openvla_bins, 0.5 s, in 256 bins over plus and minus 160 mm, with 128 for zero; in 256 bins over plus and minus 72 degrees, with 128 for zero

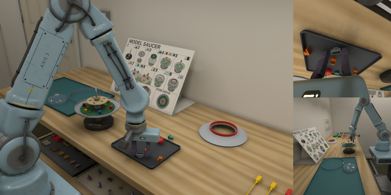R -34 182 896, 0 91 41, -99 -6 14, 34. Base. Camera 552, 0 -91 -41

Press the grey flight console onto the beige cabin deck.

129 129 129 128 128 128 0 128 128 128
